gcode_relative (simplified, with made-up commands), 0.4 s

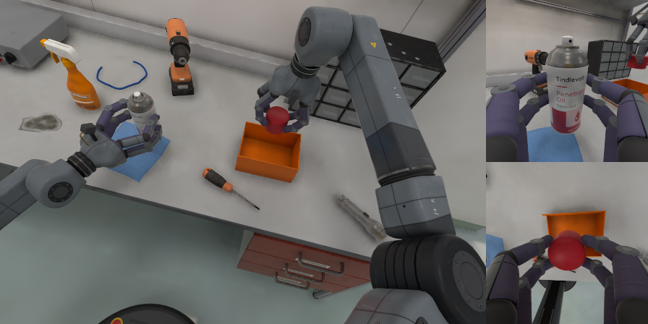R 740 -228 199, 10 8 -99, 1 -100 -8, 46, tips 23 -32 175, 22 33 175, -22 31 175, -22 -30 175. L 659 117 158, 92 -38 4, -38 -92 -1, 57, tips 22 37 175, 22 -39 175, -22 -39 175, -22 38 175. Camera 223 -178 707, 57 1 -82, 22 -97 14

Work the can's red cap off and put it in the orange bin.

T1 G91 G1 X1.4 Y-4.1 Z-53.6 A1.6 B3.5 C2.3 S31.4
T1 M100 (index) 1.0 0.0 0.0
T2 G91 G1 X-16.0 Y55.9 Z-32.5 A1.4 B3.9 C4.4 S42.7
